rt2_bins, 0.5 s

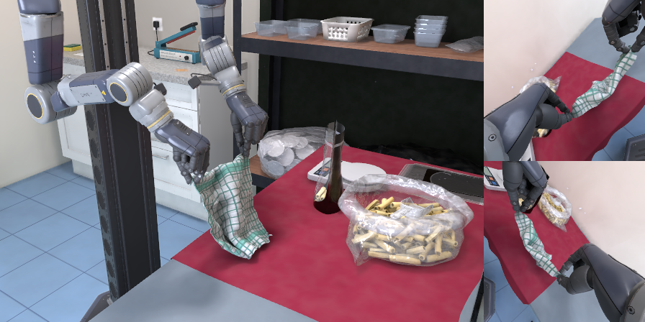R 380 -22 200, 0 1 -100, 67 74 1, 0, tips 16 39 123, 18 54 124, 7 45 62, -11 43 56, -22 42 51. L 312 165 200, 1 0 -100, -99 -11 -1, 0, tips 16 -40 125, 17 -53 126, 6 -45 63, -10 -43 56, -22 -42 51. Camera 1151 -440 624, -75 53 -40, 58 82 1

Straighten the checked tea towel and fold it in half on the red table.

0 83 104 166 128 127 119 255 128 129 128 128 127 128 128 128 128 128 128 128 128 128 128 74 107 166 129 128 148 255 128 128 128 128 128 128 128 128 128 128 128 128 128 128 128
